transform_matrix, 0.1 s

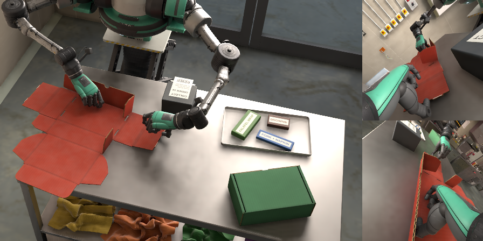R 466 -36 2, 1 1 -100, 41 91 1, 34, tips 15 13 109, 15 80 110, 6 44 75, -10 40 66, -21 39 59. L 550 247 28, -3 -35 -94, 4 93 -35, 37, tips 15 -10 111, 15 -80 110, 6 -44 74, -10 -40 66, -22 -39 59. Base. Camera 1796 601 1474, -67 -14 -73, -25 97 5
right matrix: -0.913 0.409 0.013 0.466 0.409 0.913 0.008 -0.036 -0.009 0.012 -1.000 0.002; gripper: 0.034; thumb: 0.015 0.013 0.109; index: 0.015 0.080 0.110; middle: 0.006 0.044 0.075; ring: -0.010 0.040 0.066; little: -0.021 0.039 0.059
left matrix: -0.999 0.045 -0.028 0.550 0.052 0.935 -0.352 0.247 0.011 -0.353 -0.936 0.028; gripper: 0.037; thumb: 0.015 -0.010 0.111; index: 0.015 -0.080 0.110; middle: 0.006 -0.044 0.074; ring: -0.010 -0.040 0.066; little: -0.022 -0.039 0.059
base: 0.000 0.000 0.000

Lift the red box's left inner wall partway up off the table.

right matrix: -0.913 0.409 0.000 0.464 0.409 0.913 0.008 -0.038 0.003 0.008 -1.000 -0.011; gripper: 0.033; thumb: 0.020 0.014 0.111; index: 0.015 0.080 0.111
left matrix: -0.998 0.051 -0.038 0.548 0.061 0.929 -0.364 0.233 0.017 -0.366 -0.931 0.045; gripper: 0.021; thumb: 0.017 -0.018 0.108; middle: 0.006 -0.044 0.075; ring: -0.009 -0.040 0.066; little: -0.021 -0.039 0.059
